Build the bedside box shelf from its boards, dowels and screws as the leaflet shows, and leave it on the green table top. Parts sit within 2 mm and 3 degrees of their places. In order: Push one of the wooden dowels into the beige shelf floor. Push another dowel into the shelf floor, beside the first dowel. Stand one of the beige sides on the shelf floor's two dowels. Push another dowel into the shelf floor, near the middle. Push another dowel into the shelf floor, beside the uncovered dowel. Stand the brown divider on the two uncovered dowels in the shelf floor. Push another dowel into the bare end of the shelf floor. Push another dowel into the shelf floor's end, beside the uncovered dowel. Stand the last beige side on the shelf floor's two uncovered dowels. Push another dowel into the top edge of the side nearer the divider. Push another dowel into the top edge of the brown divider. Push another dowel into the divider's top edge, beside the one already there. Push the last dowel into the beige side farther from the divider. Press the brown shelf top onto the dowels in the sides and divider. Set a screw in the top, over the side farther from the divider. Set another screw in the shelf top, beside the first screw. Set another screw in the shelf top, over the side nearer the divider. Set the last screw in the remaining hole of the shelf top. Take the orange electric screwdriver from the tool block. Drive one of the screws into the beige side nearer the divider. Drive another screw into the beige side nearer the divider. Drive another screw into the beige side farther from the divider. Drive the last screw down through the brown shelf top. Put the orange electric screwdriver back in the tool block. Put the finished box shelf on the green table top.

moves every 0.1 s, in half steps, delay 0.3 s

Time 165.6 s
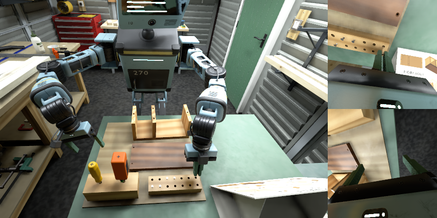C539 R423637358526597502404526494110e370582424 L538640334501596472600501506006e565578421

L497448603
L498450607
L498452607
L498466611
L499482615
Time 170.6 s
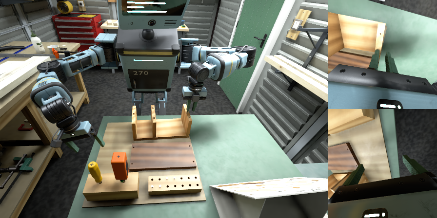C539 R423637358526597501404526494110e370583423 L539623411498600499600502505019e606563451

L501472484
hold
hold
hold
R518506502500500500460 L502502482500482500540
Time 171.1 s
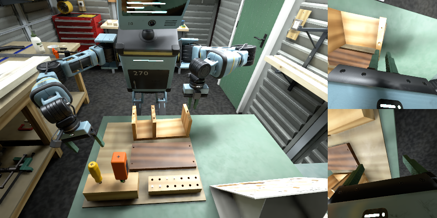C539 R423637358526597501404526494110e370583423 L539617407500600500600500506019e604561449

R540512502500500500460 L506504461500458500540
R565520504500500500460 L510514437500434500540e480498478
R581526505500500500460 L513524419500414500539e469500467
R593530505500500500460 L511540407500404500500e466510463
R595532507500500500460 L513556404500400500500e460518458
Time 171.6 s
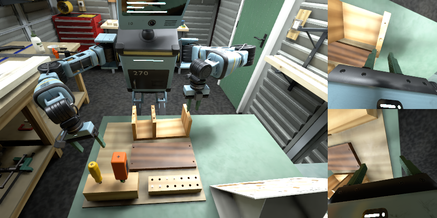C539 R428638358526597501404526494086e372583422 L540617403500600500598500521041e603561448

R591528506500500500460 L512574411498404500500
R577528505500502500472 L511584419498412498500
R551528503 L511588425498420498500
R524526502500500500500 L510582435498432500500
R510514499 L506564455498454500500
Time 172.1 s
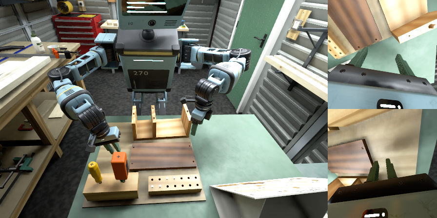C539 R452645360526597502404526494014e386587416 L543630379500600501547499588080e593564438

L502544476498476500500
R500500502 L501524490498490500500
hold
hold
hold
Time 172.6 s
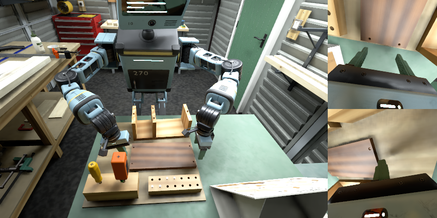C539 R459650360526597502404526494000e392589414 L546648365500600501495499600080e584575430

R504514502 L499518506
R508528503 L499534510500498500500
R506532503 L501540506
R504526500 L500530500
R508514499 L492518501
